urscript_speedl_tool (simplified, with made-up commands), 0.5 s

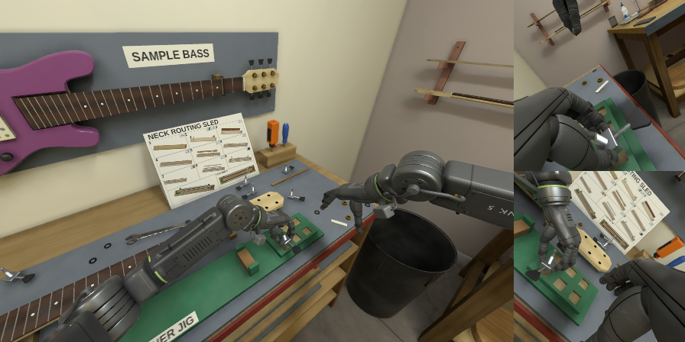R 209 381 355, 0 100 0, -62 0 78, 81, tips 13 -10 103, 18 89 104, 3 90 105, -11 90 102, -24 88 86. L 82 494 377, 31 95 -7, -79 22 -58, 20, tips 13 -22 105, 19 -54 106, 5 -55 105, -8 -36 47, -18 -35 42. Base. Head -4 34. Camera 565, 0 56 83, 100 0 0

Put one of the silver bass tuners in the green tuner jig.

right: speedl(in_tool([0.000, 0.000, 0.000, 0.00, 0.00, 0.00]), a=5)
right: rq_move(0)
right: set_thumb([0.000, 0.000, 0.000])
right: set_index([0.000, 0.000, 0.000])
right: set_middle([0.000, 0.000, 0.000])
right: set_ring([0.000, 0.000, 0.000])
right: set_little([0.000, 0.000, 0.000])
left: speedl(in_tool([-0.010, 0.007, 0.015, -0.02, 0.01, -0.01]), a=5)
left: rq_move(239)
left: set_thumb([0.000, 0.000, 0.000])
left: set_index([0.000, 0.000, 0.000])
left: set_middle([0.000, 0.000, 0.000])
left: set_ring([0.000, 0.000, 0.000])
left: set_little([0.000, 0.000, 0.000])
set_base([0.000, 0.000, 0.000])
set_head([0.00, 0.00])
